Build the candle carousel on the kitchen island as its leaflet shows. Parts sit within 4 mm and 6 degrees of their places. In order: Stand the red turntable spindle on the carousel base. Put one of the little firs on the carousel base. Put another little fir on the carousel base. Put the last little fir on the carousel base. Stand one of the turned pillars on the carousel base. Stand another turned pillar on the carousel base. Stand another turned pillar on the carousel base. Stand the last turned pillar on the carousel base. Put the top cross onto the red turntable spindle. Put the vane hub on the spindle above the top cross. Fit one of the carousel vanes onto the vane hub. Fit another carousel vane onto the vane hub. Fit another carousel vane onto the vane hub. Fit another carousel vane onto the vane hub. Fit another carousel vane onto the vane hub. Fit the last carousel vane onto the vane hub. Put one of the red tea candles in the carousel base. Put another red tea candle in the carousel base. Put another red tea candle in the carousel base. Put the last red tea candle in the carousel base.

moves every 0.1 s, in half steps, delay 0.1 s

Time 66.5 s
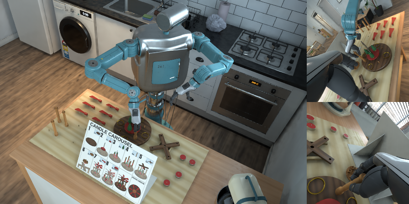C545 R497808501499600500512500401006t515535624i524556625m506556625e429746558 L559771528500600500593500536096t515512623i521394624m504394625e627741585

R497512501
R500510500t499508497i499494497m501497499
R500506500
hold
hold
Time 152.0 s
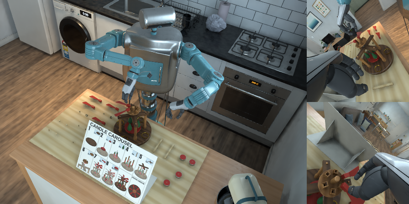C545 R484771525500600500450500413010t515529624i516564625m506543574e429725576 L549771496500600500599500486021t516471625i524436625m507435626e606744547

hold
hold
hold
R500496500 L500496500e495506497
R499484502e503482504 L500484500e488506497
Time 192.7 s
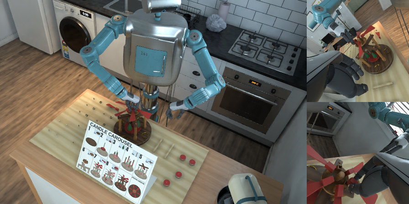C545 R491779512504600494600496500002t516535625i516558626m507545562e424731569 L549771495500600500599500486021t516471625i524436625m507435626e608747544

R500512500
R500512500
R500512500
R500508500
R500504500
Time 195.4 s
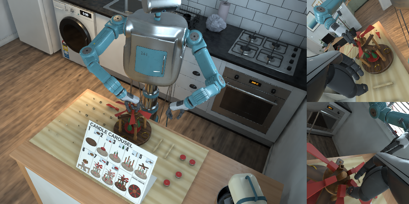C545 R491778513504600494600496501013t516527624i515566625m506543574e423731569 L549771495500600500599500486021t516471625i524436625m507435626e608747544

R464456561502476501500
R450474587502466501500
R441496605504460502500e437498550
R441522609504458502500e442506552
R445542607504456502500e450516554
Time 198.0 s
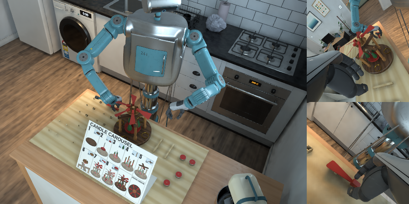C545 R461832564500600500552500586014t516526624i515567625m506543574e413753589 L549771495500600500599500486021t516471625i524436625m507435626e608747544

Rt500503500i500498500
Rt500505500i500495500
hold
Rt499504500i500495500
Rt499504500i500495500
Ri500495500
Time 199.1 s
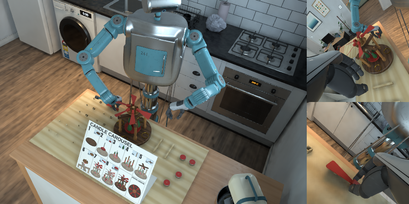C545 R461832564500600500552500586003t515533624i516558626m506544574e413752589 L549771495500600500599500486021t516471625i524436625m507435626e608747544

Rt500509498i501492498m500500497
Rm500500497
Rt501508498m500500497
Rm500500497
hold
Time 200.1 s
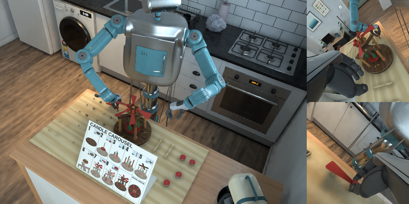C545 R461825563499600500554500584002t515534624i516558626m506544566e409749590 L549771495500600500599500486021t516471625i524436625m507435626e608747544

R510416487500548500500e462462520
R513412482500558500500m500501499e460460523
R517414479501562498500e464464525
R518416475501562498500
R521416470501562498500
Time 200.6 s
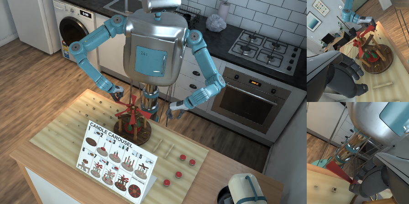C545 R465803559499600500587501550002t515534624i516558626m506545563e399739596 L549771495500600500599500486021t516471625i524436625m507435626e608747544

R525420466501562498500
R527424462501562498500
R533426458500562500500
R537430455500562500500
R545436453501562498500e508470473
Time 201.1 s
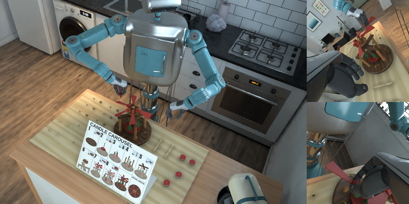C545 R472782549499600500600501495002t515534624i516558626m506545563e397732595 L549771495500600500599500486021t516471625i524436625m507435626e608747544

R548444450501562498500
R556452447498562499500
R562462445498564499500
R564478444500564500500
R566496445500562500500
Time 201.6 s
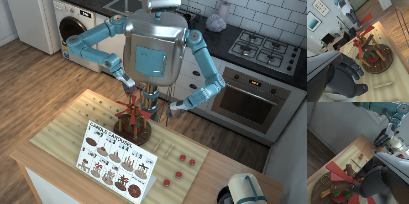C545 R486769535500600500582500442002t515534624i516558626m506545563e405727582 L549771495500600500599500486021t516471625i524436625m507435626e608747544

R559514451498558499500
R548530461498548499500
R530542474500532500500
R515544487500516500500
R504532495
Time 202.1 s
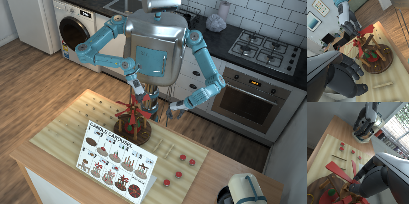C545 R499775525500600500552500415002t515534624i516558626m506545563e418732573 L549771495500600500599500486021t516471625i524436625m507435626e608747544

hold
hold
hold
R500504500501500498500
R498506499506504492500
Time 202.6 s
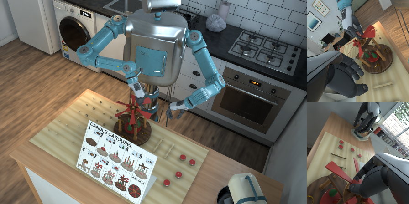C545 R499778525501600500551500414002t515534624i516558626m506545563e418734573 L549771495500600500599500486021t516471625i524436625m507435626e608747544

R496508498507504490500
R498510499
R500510500
R502510501
R500512500
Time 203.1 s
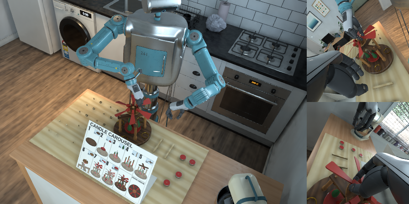C545 R499780525505600503550500413002t515534624i516558626m506545563e417736575 L549771495500600500599500486021t516471625i524436625m507435626e608747544

R500512500
R499510502
hold
hold
hold
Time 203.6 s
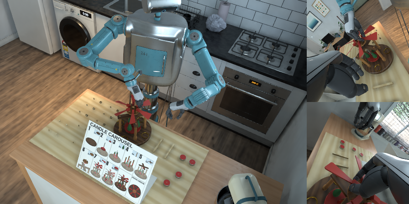C545 R499782525505600503550500413002t515534624i516558626m506545563e417737575 L549771495500600500599500486021t516471625i524436625m507435626e608747544

Rt501504499i501496499
Rt501500500i500499500
Rt500499500i500501500
Rt500498500i500502500
Rt500498500i500502500
Rt500497500i500503500
Rt500496500i499505500m500498503
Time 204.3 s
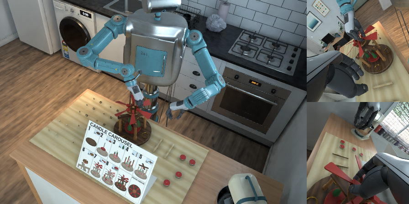C545 R499782525505600503550500413007t515531625i516561626m506545563e417737575 L549771495500600500599500486021t516471625i524436625m507435626e608747544

Rt500498500i499504499m500498505
Rm500499508
hold
Rm500500505
hold
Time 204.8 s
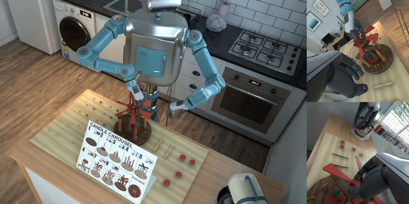C545 R499782525505600503550500413010t515529625i515565625m507543571e417737575 L549771495500600500599500486021t516471625i524436625m507435626e608747544

Rm500500502
Rm500501502
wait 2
Lt499501500i500498501m500500499
Lt499510502i499488503m499507494
Lt499524502i496474503m498519477
Lt500535499i493466498m499520461
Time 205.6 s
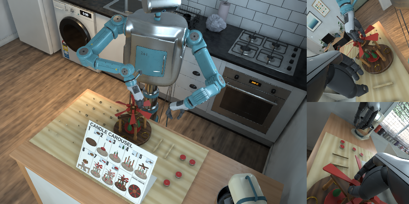C545 R499782525505600503550500413010t515529625i515565625m507544574e417737575 L549771495500600500599500486032t515480626i523423628m506444618e608747544

Lt501531497i494472496m499512462
Lt501521496i498484496m501503473
Li498491497m501500491
Li498496499m501501494
Lm500500496
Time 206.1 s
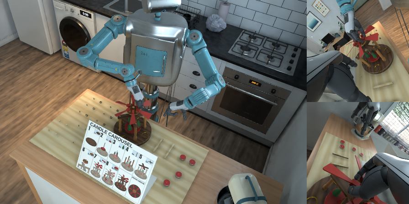C545 R499782525505600503550500413010t515529625i515565625m507544574e417737575 L549771495500600500599500486072t515512623i516394624m506457577e608747544

R500490500 L504508497497498501500t500490501i499505501
R498472499e496476494 L508524493495496502500t500484501i499511501
R488456503500504500500 L516544485488494501500t500484501i500513501
R470448512502510501500 L525566476482490500500t500487500
R443448522501520503500 L529582472477488502500t500493500i500509499
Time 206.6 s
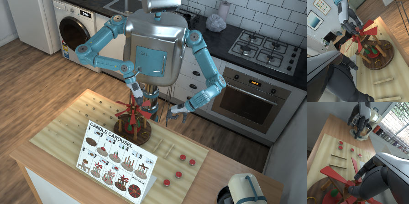C545 R496774526505600503547501412010t515529625i515565625m507544574e415732575 L552780492499600492600500490048t516495624i516409626m506456574e611751548

R419450530499526502500 L533594467475488501500t500493500i500510500
R403462536499530502500 L534600465473486501500t500495500i500502500
R394474536499532502500 L534602465473486501500t500490500i500505500m501500497
R393486540500532504500 L536602466471486500500t499500500i500501500m501500500
R392496541500532504500e439482586 L537600464471486500500t500498500i500506500m501500500
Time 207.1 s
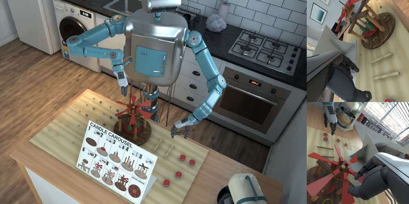C545 R468765536503600501519500402010t515529625i515565625m507544574e398727591 L562808481501594467600500504034t515486624i515418625m507456573e615760558

R393502542501532503500e445482593 L533596467472488498500t500503500i500501500m500500502
R393502544501532503500e450482600 L528588469475488497500t500501500
R392500546501530503500e463482602 L523570475480490499500
R394500547503530504500e468478604 L515550483485492499500
R402500544503530504500e479478596 L510528489
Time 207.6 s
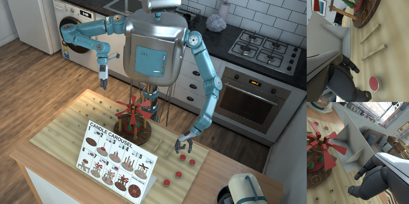C545 R443765547502600500494500400010t515529625i515565625m507544574e386721618 L569825474505588452599500512035t515488624i515419625m506456574e611767564

R410500539501528503500e486476589 L504512497496498498500
R427502532501522503500
R449500524501514503500
R470500512501508503500
R488500503
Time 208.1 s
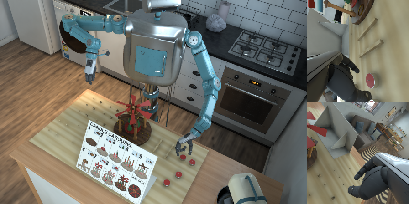C545 R426765554500600500476500403010t515529625i515565625m507544574e385717635 L569827474506587451599500513035t515488624i515419625m506456574e611768564

hold
R500500500
L500500500
L500504500
L499518497
L497534496
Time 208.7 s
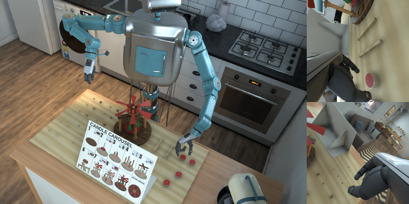C545 R426765554500600501476500403010t515529625i515565625m507544574e385717635 L569828474506587451599500513035t515488624i515419625m506456574e610768564

L497538496
L498532499
L500518500
hold
hold
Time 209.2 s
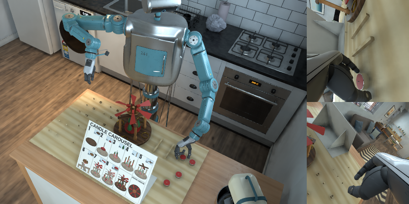C545 R426765554500600501476500403010t515529625i515565625m507544574e385717635 L569835473506587451599500513035t515488624i515419625m506456574e606770563

hold
Lt500495500i500505500
hold
Li500505500
Lt500496500i500505500
Lt500496500i500505500
Li500505500
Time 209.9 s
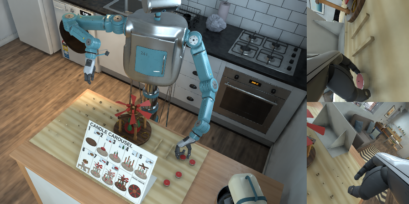C545 R426765554500600501476500403010t515529625i515565625m507544574e385717635 L569835473506587451599500513026t515482624i515425626m506456574e606770563

Lt500496500i500505500
Lt500496500i500505500
Lt499500500i500501500
Lt500496499i500504499m500500499
Lt501492498i501508498m500500497
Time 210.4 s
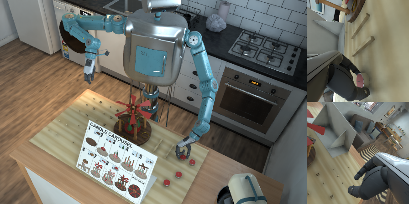C545 R426765554500600501476500403010t515529625i515565625m507544574e385717635 L569835473506587451599500513022t515480625i515429626m506456574e606770563

hold
Lt501492499i501508499m500500497
Lm500500497
Li500508498m500500497
Lm500500497
hold
L498496499m500500497
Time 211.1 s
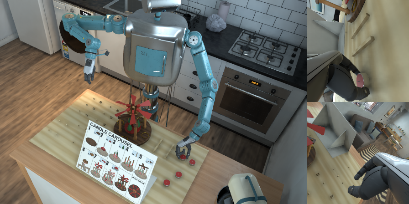C545 R426765554500600501476500403010t515529625i515565625m507544574e385717635 L569835473506587451599500513021t515479624i515431625m507456568e606770563

L497482501
L497466507500502500500
L486458529500506500500m500500497
L471458552499510502500
L454466573500514500500
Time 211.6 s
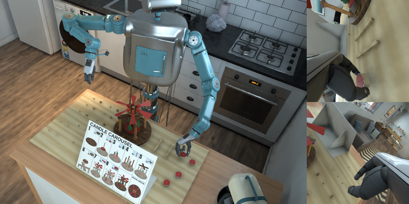C545 R426765554500600501476501403010t515529625i515565625m507544574e385717635 L565827479504587450600500509021t515479624i515431625m507456564e613769567

L443476588500516500500t500491499m500499499
L437486594500518500500
L435492595499518502500
L435494595500518500500
L432496596502520501500
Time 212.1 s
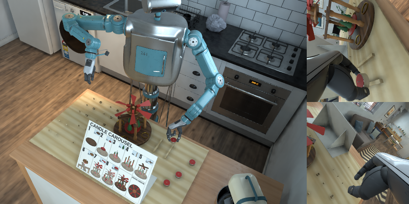C545 R426765554500600501476501403010t515529625i515565625m507544574e385717635 L549823503497586449600500494021t515479625i515431625m507455563e619771578

L431498593502520501500
L429498593500518500500
L428496590500518500500
L427496589501518503500
L423496587502518501500
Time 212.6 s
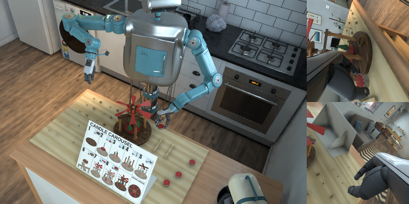C545 R426765554500600501476500403010t515529625i515565625m507544574e385717635 L532822525489586451598500478021t515479625i515431625m507455563e616776585

L420498584500518500500
L418500574500518500500
L419506559500516500500e441530512
L427514532500514500500e441526503
L443522508500510500500e449516491
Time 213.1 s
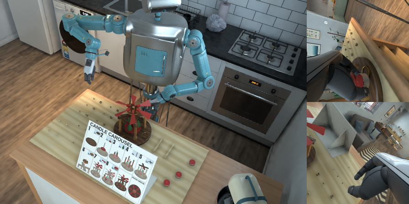C545 R426765554499600501476500403010t515529625i515565625m507544574e385717635 L509823544481586453593500463021t515479625i515431625m507455563e602783588

L463524489
L481520480
L492512485
hold
hold
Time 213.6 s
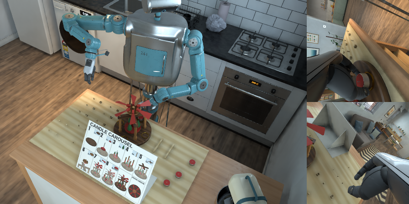C545 R426765554500600501476500403010t515529625i515565625m507544574e385717635 L503827542481586454592500461021t515479625i515431625m507455563e597784585

hold
L501502498
L498506499501500498500
L496510498503500495500
L496512498
L498512499
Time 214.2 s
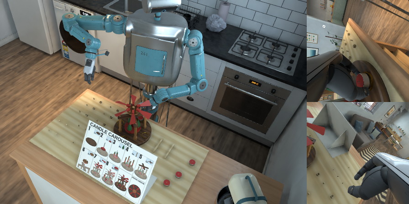C545 R426765554500600501476500403010t515529625i515565625m507544574e385717635 L503828541482587454592498461021t515479625i515431625m507455563e595785585

hold
L500504500
L500504500
Lt500492498i502507499
hold
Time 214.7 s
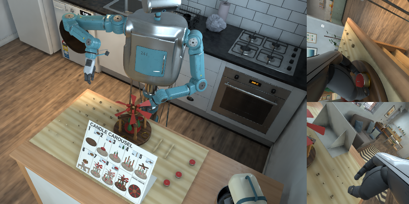C545 R426765554500600501476500403010t515529625i515565625m507544574e385717635 L503830541482587454592498461021t515479625i515431625m507455563e595785585

L500502500
L500496500
L500490500
L501490498
hold
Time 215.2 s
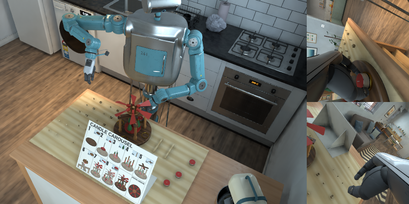C545 R426765554500600501476500403010t515529625i515565625m507544574e385717635 L503828541483587455592498461021t514478624i516430625m507455563e595784584

hold
hold
L500502500502500501500
L500504500505500503500
L500506500506500505500
L500508500
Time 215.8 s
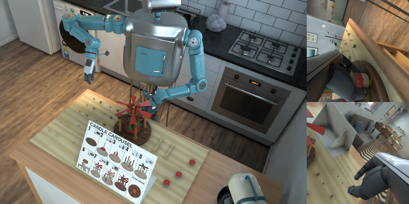C545 R426765554500600501476500403010t515529625i515565625m507544574e385717635 L503829541481588457592501461021t514478624i516430625m507455563e596784584

L500508500502500501500
hold
L500502500
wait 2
Lt501496499i500504499
Lt501500500i500501500
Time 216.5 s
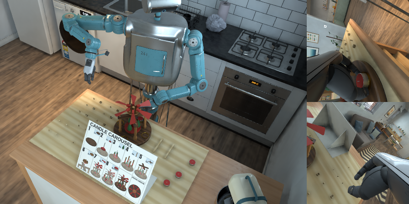C545 R426765554500600501476500403010t515529625i515565625m507544574e385717635 L503830541480588458592502461021t514479624i516430625m507455563e596784584

Lt500501500i500499500
Lt500502500i500498500
Lt500502500i500497500
Lt500503500i500497500
Lt500505500i500496500
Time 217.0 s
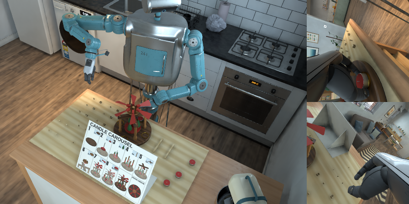C545 R426765554500600501476500403010t515529625i515565625m507544574e385717635 L503830541481588458592502461025t514481624i515427625m507455563e596784584

hold
Lt500502500i500497500m500501502
Lt501499500m500501506
Lm500502507
Lm500501507
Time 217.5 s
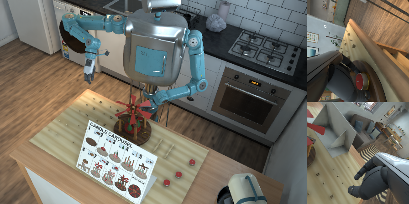C545 R426765554500600501476500403010t515529625i515565625m507544574e385717635 L503830541481588458592502461029t514484624i515423625m507457568e596784584

Lm500500506
hold
hold
L505486513t501504500i500496500
L513472524500498500500
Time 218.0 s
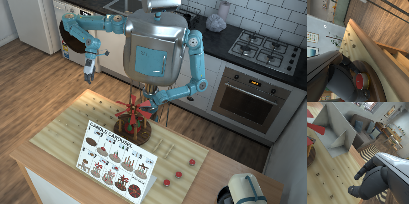C545 R425765554500600501476501403010t515529625i515565625m507544574e385717635 L503829542480588458592502461029t515484624i515422625m507457574e596784584

L530462525503490499500
L550456517506478496500
L573458499512462497500
L591464477517448497500e541494544
L598476456519442498500e535492539
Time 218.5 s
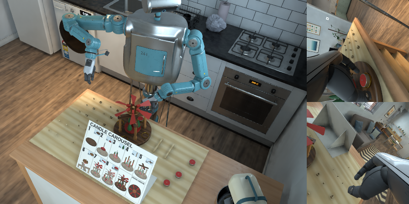C545 R425765554500600501476500403010t515529625i515565625m507544574e385717635 L516819545490591460598502481034t515487624i515419625m507457574e606783593

L598486443519440498500
L595496430518440500500
L588504422519440502500
L581510414518440504500
L575514407517440506500
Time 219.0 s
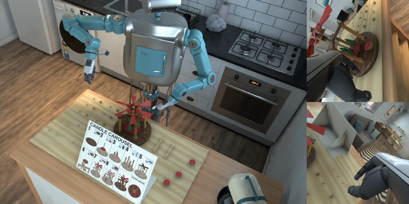C545 R426765554500600501476500403010t515529625i515565625m507544574e385717635 L543818526508597479592501540034t515487624i515419625m507457574e610781596

L571514403516440508500e471510477
L570514400515440510500
L566510399512440512500
L564508398509440513500
L564506398509440513500
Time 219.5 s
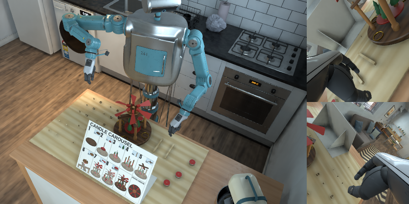C545 R426765554499600501476500403010t515529625i515565625m507544574e385717635 L562821501504600497557501582034t515487624i515419625m507457574e603783587

L562508397508440515500
L563510395506440516500
L562514399503442517500
L556514405501446516500
L549516417500452513500
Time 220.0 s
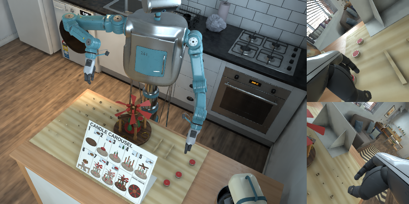C545 R426765554499600501476500403010t515529625i515565625m507544574e385717635 L576824477489599502512500599034t515487624i515419625m507457574e594779570

L535514437498462508500
L522510459497476505500
L510504478496488503500
hold
hold
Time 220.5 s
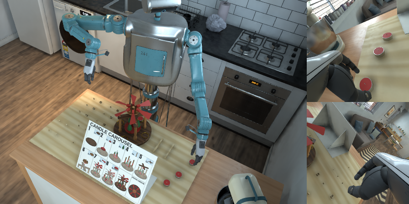C545 R426765554500600501476500403010t515529625i515565625m507544574e385717635 L583827465482598498488500599034t515487624i515419625m507457574e590775562

hold
L499518502501500498500
L499536502
L498540499
L498532499
